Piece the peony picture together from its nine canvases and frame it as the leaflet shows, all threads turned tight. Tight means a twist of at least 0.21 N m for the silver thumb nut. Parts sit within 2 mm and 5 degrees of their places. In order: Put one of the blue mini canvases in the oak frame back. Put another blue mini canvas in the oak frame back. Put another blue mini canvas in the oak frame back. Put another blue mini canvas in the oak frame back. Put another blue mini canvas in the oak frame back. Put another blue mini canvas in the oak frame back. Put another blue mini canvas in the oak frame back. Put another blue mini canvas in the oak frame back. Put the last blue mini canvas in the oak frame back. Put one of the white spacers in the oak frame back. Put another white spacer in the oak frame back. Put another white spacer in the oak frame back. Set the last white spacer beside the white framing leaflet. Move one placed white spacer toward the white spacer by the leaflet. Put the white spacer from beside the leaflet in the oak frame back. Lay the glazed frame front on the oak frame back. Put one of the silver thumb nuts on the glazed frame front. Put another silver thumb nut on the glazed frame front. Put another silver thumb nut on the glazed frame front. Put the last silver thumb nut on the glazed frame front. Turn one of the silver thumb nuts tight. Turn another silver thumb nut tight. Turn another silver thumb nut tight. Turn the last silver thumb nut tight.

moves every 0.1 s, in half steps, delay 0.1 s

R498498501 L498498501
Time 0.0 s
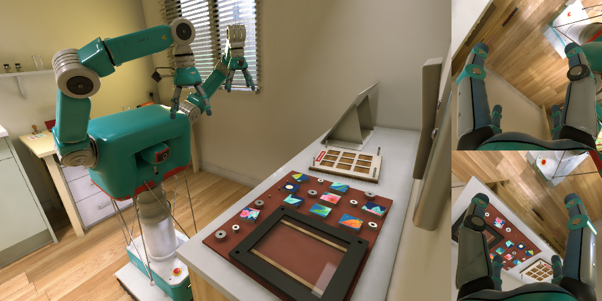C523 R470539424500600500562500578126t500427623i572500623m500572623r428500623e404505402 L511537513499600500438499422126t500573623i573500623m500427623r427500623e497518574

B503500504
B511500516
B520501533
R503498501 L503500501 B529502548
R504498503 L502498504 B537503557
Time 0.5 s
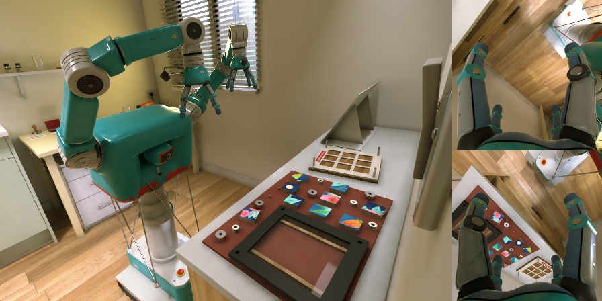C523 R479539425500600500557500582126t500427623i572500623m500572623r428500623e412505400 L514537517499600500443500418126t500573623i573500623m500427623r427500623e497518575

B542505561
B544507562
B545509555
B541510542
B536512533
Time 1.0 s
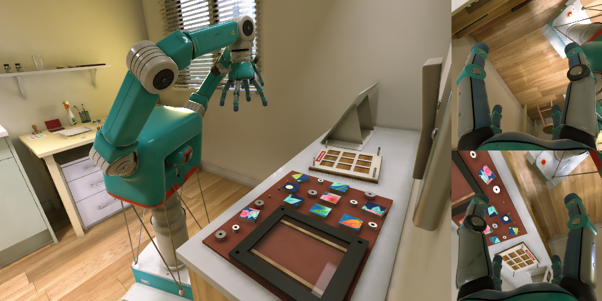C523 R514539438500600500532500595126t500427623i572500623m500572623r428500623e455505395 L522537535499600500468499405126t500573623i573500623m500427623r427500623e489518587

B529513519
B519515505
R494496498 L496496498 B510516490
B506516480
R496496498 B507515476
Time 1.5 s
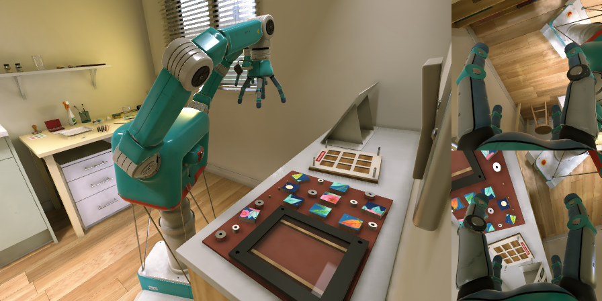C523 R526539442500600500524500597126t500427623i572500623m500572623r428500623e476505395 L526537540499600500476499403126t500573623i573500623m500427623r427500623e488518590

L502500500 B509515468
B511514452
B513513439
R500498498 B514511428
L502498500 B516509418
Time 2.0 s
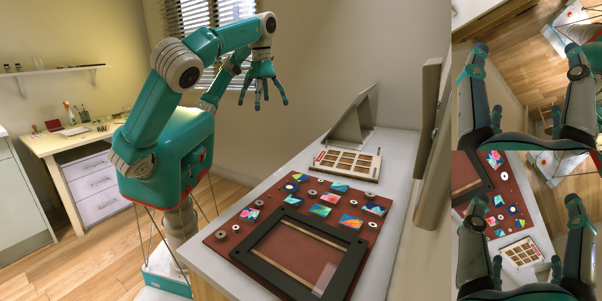C523 R526539433500600500533500594126t500427623i572500623m500572623r428500623e471505390 L536537530499600500467499406126t500573623i573500623m500427623r427500623e503518583

B518507414
R499498498 L499498498 B519505411
L499498498 B520503409
B519500412
B518498417
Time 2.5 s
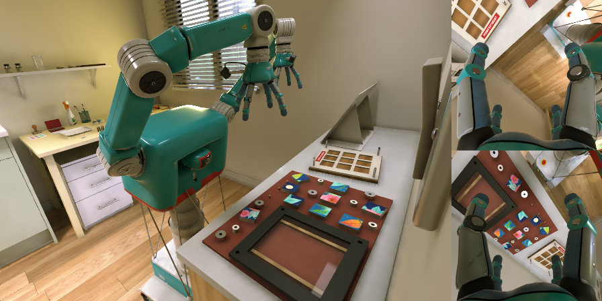C523 R518539404500600500560500580126t500427623i572500623m500572623r428500623e455505381 L557537493499600500440499420126t500573623i573500623m500427623r427500623e538518558

B517495429
B515493442
B513491455
L498498504 B510489469
R501498501 L500498503 B507487483
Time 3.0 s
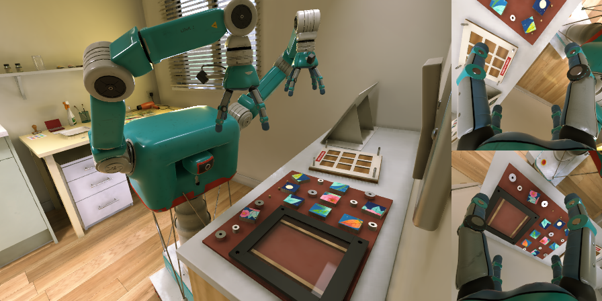C523 R506539382500600500579500562126t500427623i572500623m500572623r428500623e438505376 L566537459499600500421500438126t500573623i573500623m500427623r427500623e566518523

B504486491
R498496507 L496496507
hold
L500498503
hold
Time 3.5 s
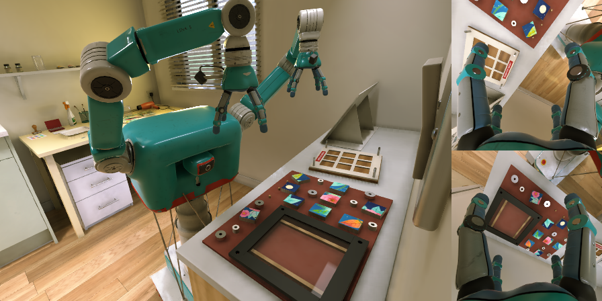C523 R505539381500600500580500560126t500427623i572500623m500572623r428500623e436505376 L567537456499600500420499440126t500573623i573500623m500427623r427500623e569518519

hold
hold
B500500500 E506497
E527487
E556473
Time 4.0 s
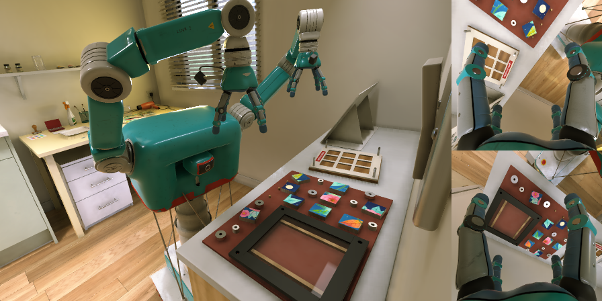C523 R505539381500600500580500560126t500427623i572500623m500572623r428500623e436506376 L567537457499600500420499439126t500573623i573500623m500427623r427500623e569518520

E580461
E585459
E566467
hold
hold
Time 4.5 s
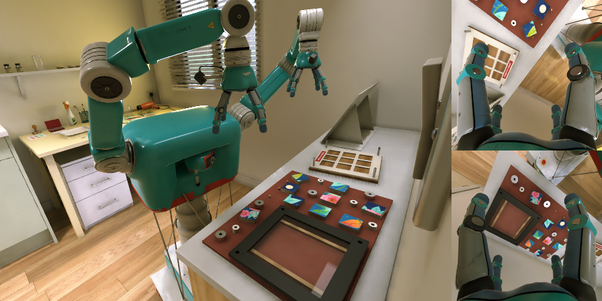C523 R505539381500600500580500560126t500427623i572500623m500572623r428500623e436505376 L567537457499600500420499439126t500573623i573500623m500427623r427500623e569518519

hold
hold
hold
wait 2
R477506495t500505500i495500500m500495500r505500500 L492518490500498500500t500492500i491500500m500509500r509500500e509508495
R454514489 L485544476500496500500t500488500i488500500m500512500r512500500e519518489
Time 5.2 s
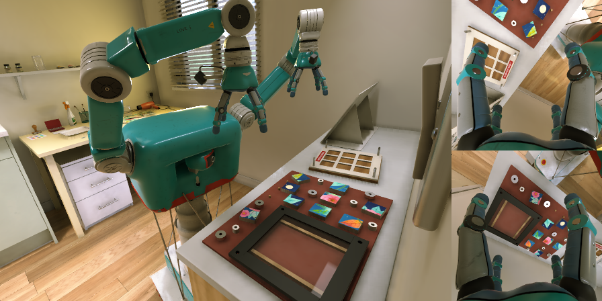C523 R505539381500600500580500560126t500428623i572500623m500572623r428500623e436505376 L567537456499600500420499439126t500573623i573500623m500427623r427500623e569518519

R429522479 L478568461500492500500t500489500i489500500m500511500r511500500e527526480
R412530474t500503501i495500501m500495501r505500501 L473586452500490500500t500491499i490500499m500510499r510500499
R401534471t500511502i484500503m500484503r516500503 L469596447498490501500t500494500i489500500m500511500r511500500
R396534469t500502501i496500501m500496501r504500501e397512460 L466598446497490499500t500495500i489500500m500511500r511500500
R396536469t500507501i488500501m500488501r512500501e396516469 L466600446499488498500t500495500i488500500m500512500r512500500
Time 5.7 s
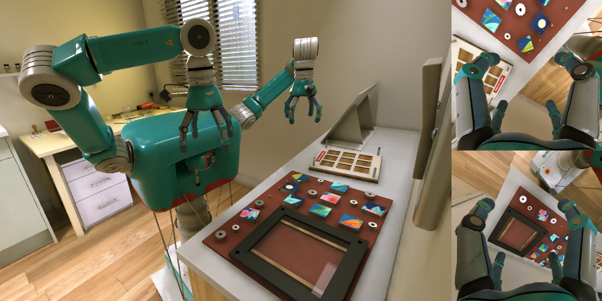C523 R483548374501600500580499560108t500438625i560500625m500560625r440500625e415506365 L560560444499600500426500433098t500557623i554500623m500446623r446500623e574522513

R396536471t500494499i508500498m500508498r492500498e397526473 L468600446500488500500t500494500i488500500m500512500r512500500
R396536469t500495498e398536477 L468602446498490501500t500492500i488500500m500512500r512500500
R396536469i510500498m500510498r490500498e398542481 L469602447498490501500t500491500i490500500m500510500r510500500
R396536469t500498499e398548487 L471598453498490501500t500491500i495500500m500505500r505500500
R396536469 L475592460497492499500t500492500i496500500m500504500r504500500
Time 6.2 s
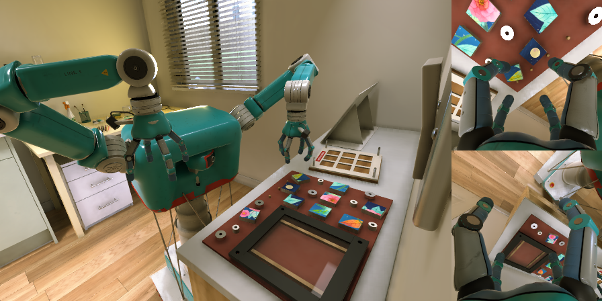C523 R454559366501600500580499560119t500433623i565500624m500565624r435500624e386514358 L551588429500600501433500425071t500546623i539500623m500461623r461500623e576522497

R396536469 L484574474t500497500i498500500m500502500r502500500
R396536469 L492550488498498501500t500494499i487500497m500513497r513500497
R396534471 L495524498t500497500i499500500m500501500r501500500
R396534471 Lt500495500
R403534473
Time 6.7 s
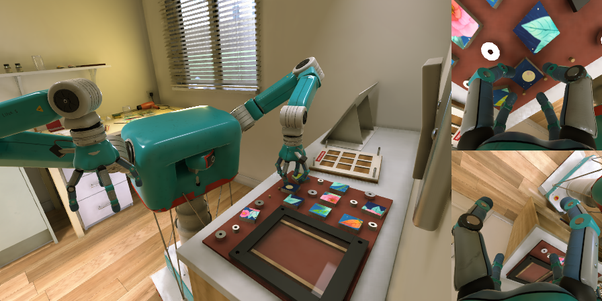C523 R425570357501600500580499560120t500433623i566500623m500566623r434500623e358533359 L548604424500600500436500423056t500538623i532500622m500468622r468500622e577525485

R412532474
R431524480
R453514487
R476506493
R494500500498500501500 L500498500
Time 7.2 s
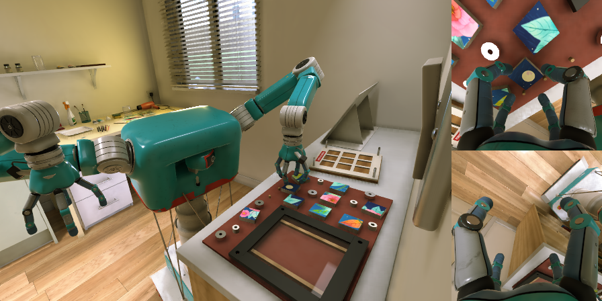C523 R406577352500600501580499560120t500433623i566500623m500566623r434500623e342551367 L548604424500600500436500423058t500536623i535500623m500465623r465500623e577525485

hold
hold
hold
hold
R500496500 L501496502
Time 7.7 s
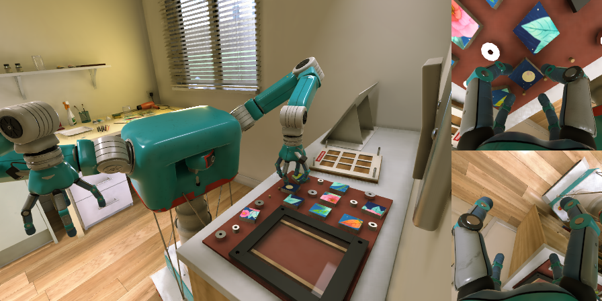C523 R406577352500600500580500560120t500433623i566500623m500566623r434500623e342551368 L548604424500600500436500423058t500536623i535500623m500465623r465500623e577525485

R498494501 L501494502
hold
L498496501
hold
L498498501
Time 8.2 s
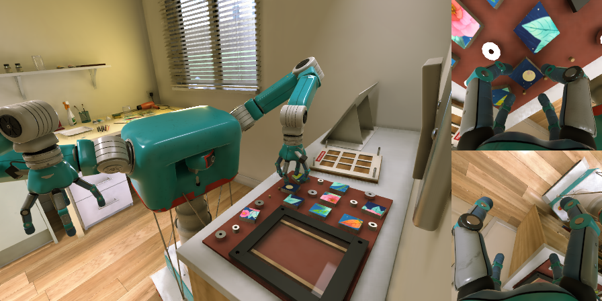C523 R406577352500600500580500560120t500433623i566500623m500566623r434500623e342551368 L548603424500600500436500423058t500536623i535500623m500465623r465500623e577525485

L499504504
L501516508502498499500
L501528510
L499538509e503508490
L498536507t500495500i495500500m500505500r505500500e502506489
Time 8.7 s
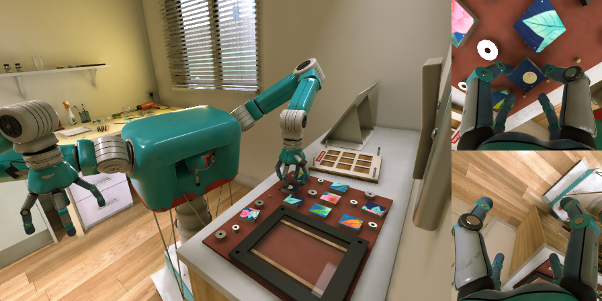C523 R406577352500600500580500560120t500433623i566500623m500566623r434500623e342551368 L548608425500600501437501423058t500536623i535500623m500465623r465500623e578526484

L501526502
L501516502t500495500i495500500m500505500r505500500
Lt500495500i495500500m500505500r505500500
L498500501t500495500i495500500m500505500r505500500
Lt500498499i496500499m500504499r504500499
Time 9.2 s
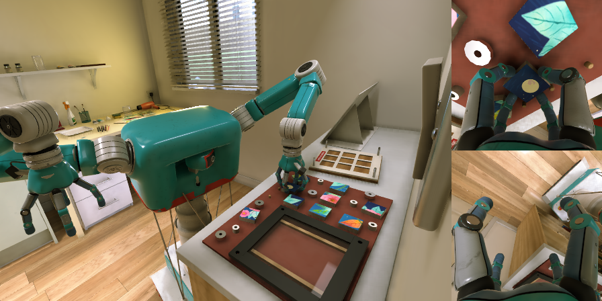C523 R406577352500600500580500560120t500433623i566500623m500566623r434500623e342551368 L548614426500600501437501423047t500530623i531500624m500469624r469500624e579527482

Lt500494498i490500497m500510497r510500497
Lt500490496i484500494m500517494r516500494
Lt500488496i482500493m500518493r517500493
L501484502t500489496
L501460502500498500500i483500494
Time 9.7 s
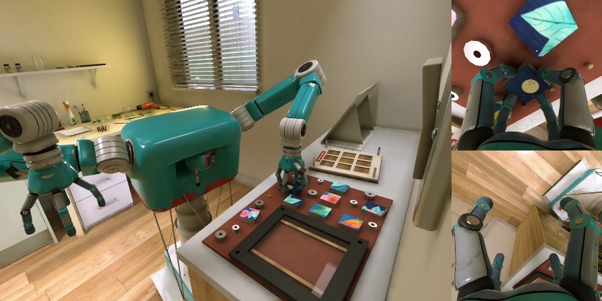C523 R406577352500600500580500560120t500433623i566500623m500566623r434500623e342551368 L548614426500600501437501423045t500529623i529500623m500471623r471500623e579527482

L514438510499484498500r516500494
L540428522499460498500
L563438533498436501500
L579462542500422500500e502506578
L584484547500416500500e501512570
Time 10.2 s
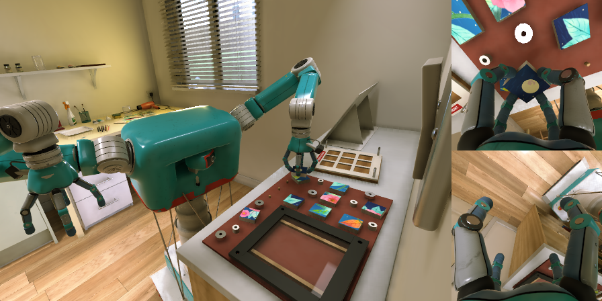C523 R406577352500600500580500560120t500433623i566500623m500566623r434500623e342551368 L556600430500600500461500408045t500529623i529500623m500471623r471500623e579525495

L586492546499414498500
L586496546499414498500
L584498545500416500500e508538552
R500498500 L584498545500414500500
L584498547499414498500
